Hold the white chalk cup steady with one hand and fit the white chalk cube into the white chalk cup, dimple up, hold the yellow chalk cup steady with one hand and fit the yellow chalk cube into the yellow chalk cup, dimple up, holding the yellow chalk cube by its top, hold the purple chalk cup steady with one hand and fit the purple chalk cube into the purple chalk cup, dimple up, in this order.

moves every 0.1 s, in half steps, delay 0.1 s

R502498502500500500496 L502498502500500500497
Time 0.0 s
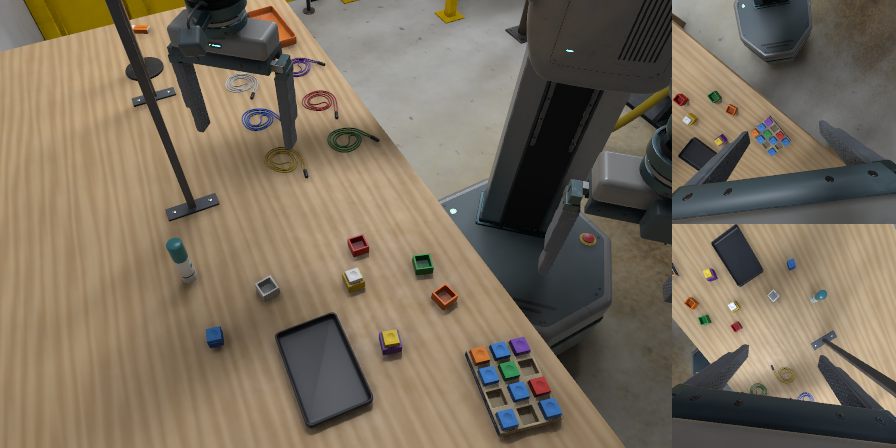C552 R463626391500600500405500530128e457577474 L576633330500600500595500470128e660573335

R504502496500502500500 L495500506502494500500
R505512490500506500491 L487504513504486498494
R506524481500512500500 L474510519508476499500
R505534470500518500490 L463516526510466497495
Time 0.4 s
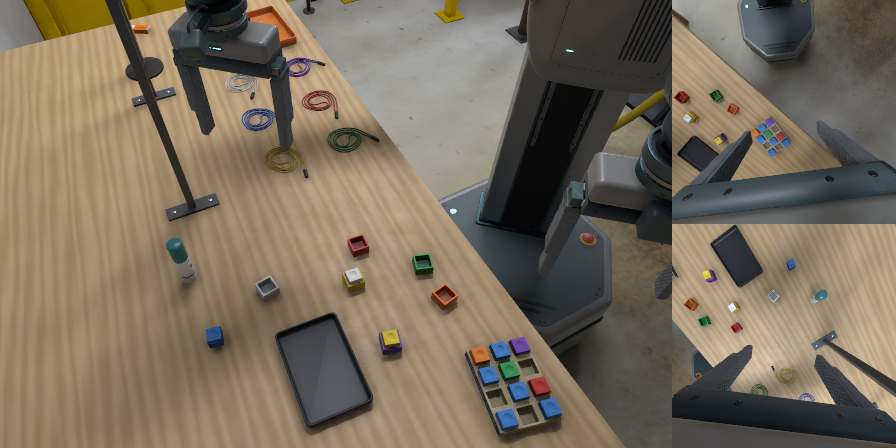C552 R463628390500600500406500533115e457577473 L574633332501600502597500475119e658574335

R506542462500522500500 L457518530512460499500
R507546456500524500490 L450520533512456499494
R507550454500526502500 L450520533514454499500
R507548452498528502490 L448520537514454501495
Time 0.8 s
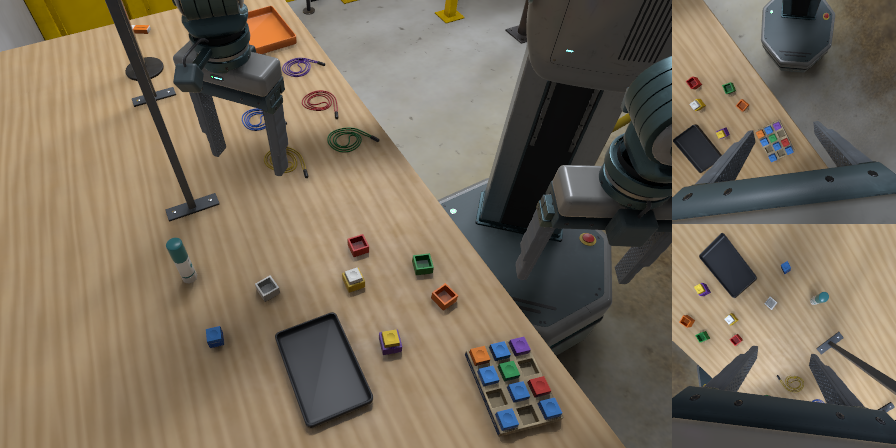C552 R464635383500600501411500545095e457577467 L566637336500600509600500498108e650576336

R507546452498528502500 L448520535516454502500
R509544453498528500490 L446520536516454504494
R509542453498528500500e507494450 L444518534514454503500
R509544453498528500490 L444520534513454505495
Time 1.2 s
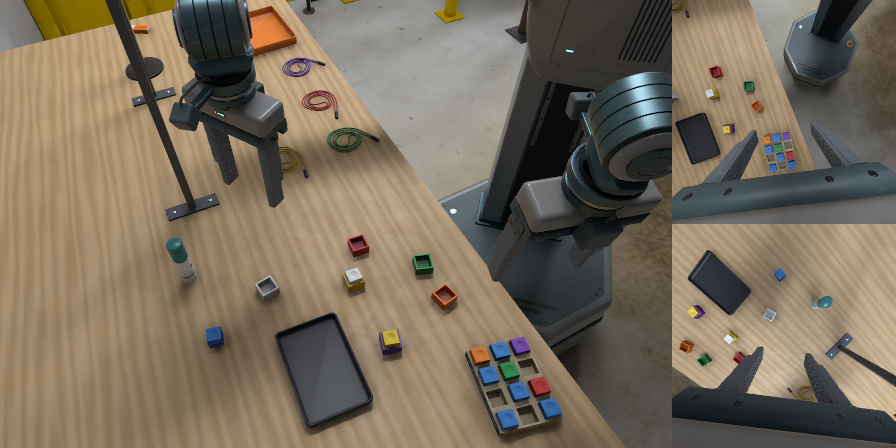C552 R465643376500600500419500558075e458577460 L557640341496598517597500524097e644580337

R509546453498528500500 L444520534513452505500
R507550452500528500491 L444520534513452507494
R507554452500528500500 L442518534513452507500
R507560452500528502493 L442518532513454509495
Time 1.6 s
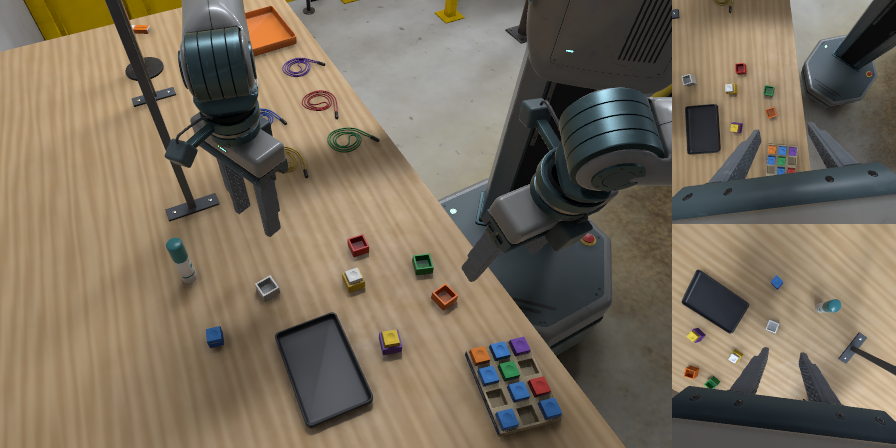C552 R466651368500600501429500570056e459577452 L547644347488597522588500548086e641583338

R507566456498526502500 L442518532513454509500
R506568460498522502496 L442518532513454511494e486516502
R505562468498520500500 L442518532511454511500e488516503
R505554474498516500500 L442518532511452513495e486512502
